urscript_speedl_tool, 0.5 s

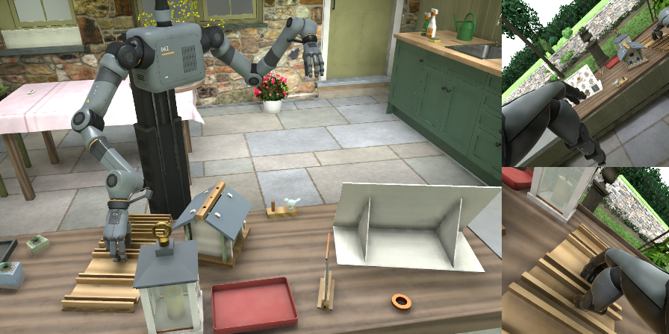R -423 793 943, -1 100 -1, -5 -1 -100, 35, tips 17 21 123, 26 73 125, 6 72 125, -13 40 66. L 241 435 1652, 3 98 -22, -10 22 97, 96, tips 17 13 122, 29 -106 123, 6 -107 125, -18 -107 121. Base. Camera 1640, -2 47 88, 100 3 0

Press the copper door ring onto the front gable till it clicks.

speedl(in_tool([0.000, 0.000, 0.001, 0.00, 0.00, 0.00]), a=5) # right
rq_move(197) # right
set_thumb([0.000, 0.015, -0.001]) # right
set_index([-0.003, -0.019, 0.000]) # right
set_middle([0.000, -0.015, 0.000]) # right
set_ring([0.000, 0.000, 0.000]) # right
speedl(in_tool([0.000, 0.000, 0.000, 0.00, 0.00, 0.00]), a=5) # left
rq_move(0) # left
set_thumb([0.000, 0.000, 0.000]) # left
set_index([0.000, 0.000, 0.000]) # left
set_middle([0.000, 0.000, 0.000]) # left
set_ring([0.000, 0.000, 0.000]) # left
set_base([0.000, 0.000, 0.000])
